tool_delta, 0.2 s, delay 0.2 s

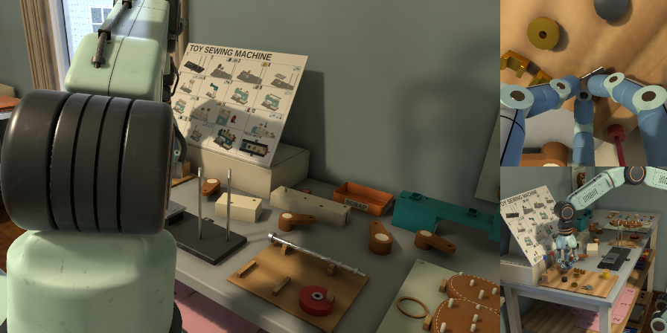R -223 394 985, 0 100 0, 58 0 82, 9, tips 0 -12 147, 11 7 147, -11 7 146. Base. Camera 435, 2 37 93, 100 -5 0

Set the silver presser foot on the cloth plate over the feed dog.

R470469478500499442491t500506497i493496496m507495496 B500500500
